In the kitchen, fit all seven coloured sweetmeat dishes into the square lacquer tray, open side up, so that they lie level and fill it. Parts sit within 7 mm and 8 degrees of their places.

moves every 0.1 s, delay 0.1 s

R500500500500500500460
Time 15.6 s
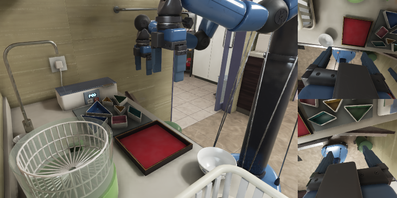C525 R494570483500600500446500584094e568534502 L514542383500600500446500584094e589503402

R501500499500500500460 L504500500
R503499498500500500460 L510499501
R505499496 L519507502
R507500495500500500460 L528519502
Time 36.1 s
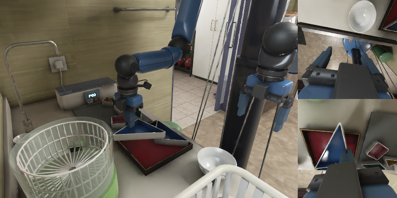C525 R483597398500600501420499560003e533536460 L579573367500600500443500582094e639538415

R526502478500482500500
R525503478500482500500
R523504480500482499500
R520504483499483499500
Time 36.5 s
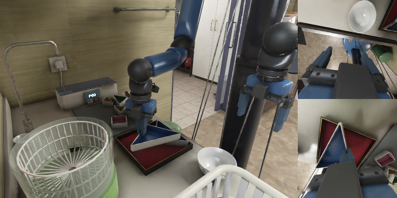C525 R495598388500600501406499535003e536535456 L579573367500600500443500582094e639538415

R514504487499486500500
R509503492500490500500
R504500496500495500500
R502499499
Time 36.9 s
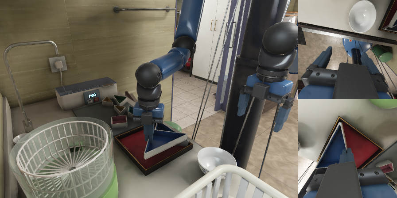C525 R500600383500600500401500517003e538534453 L579573367500600500443500582094e639538415

hold
R500500501500500499500
hold
R500499500
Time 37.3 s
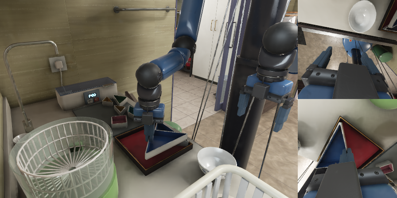C525 R500600383500600500401500516003e538534453 L579573367500600500443500582094e639538415

R500500500
R501506500
R502513500
R502515500
R502514501
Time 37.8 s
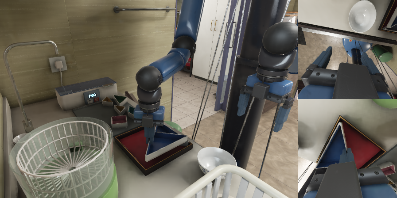C525 R501603383500600500401500516003e538534453 L579573367500600500443500582094e639538415

R503512501
R504510501
R503507501
R501505500500500500511
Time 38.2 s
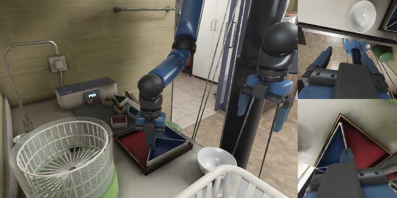C525 R502609383500600500401500516003e538534452 L579573367500600500443500582094e639538415

R500503500
hold
hold
hold
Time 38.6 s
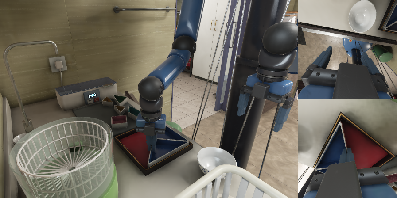C525 R502610383501600501401501516010e538534452 L579573367500600500443500582094e639538415

hold
hold
hold
R500488500
R499476501500502500500
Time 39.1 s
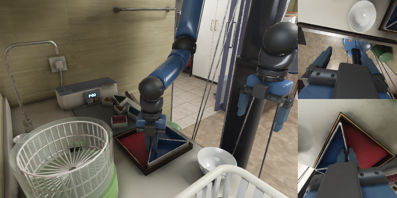C525 R502611383500600500401500516014e538534452 L579573367500600500443500582094e639538415

R496475505500507500500
R493479511500512500500
R488485518500516500500
R483491524500519500500
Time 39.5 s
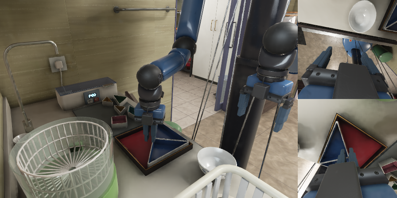C525 R500600386500600500403500526014e539535455 L579573367500600500443500582094e639538415

R479496529500519500500
R477498531500519500500
R477499533500519500500
R477499533500519500500
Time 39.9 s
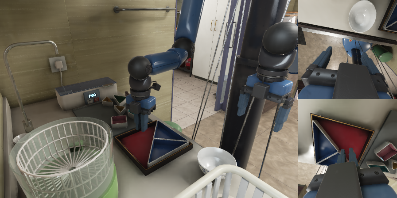C525 R492598398500600500415500553014e538537463 L579573367500600500443500582094e639538415

R477500532501519500500
R477500532501519500500
R477500533500519500500
R477501533500519501500
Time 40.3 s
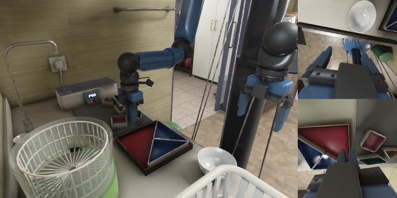C525 R481598412500600500434500575014e538539469 L579573367500600500443500582094e639538415

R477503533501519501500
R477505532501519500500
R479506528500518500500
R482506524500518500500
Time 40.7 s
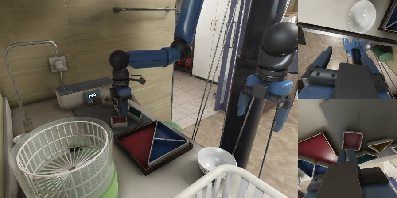C525 R471599427500600500459500591014e537539473 L579573367500600500443500582094e639538415

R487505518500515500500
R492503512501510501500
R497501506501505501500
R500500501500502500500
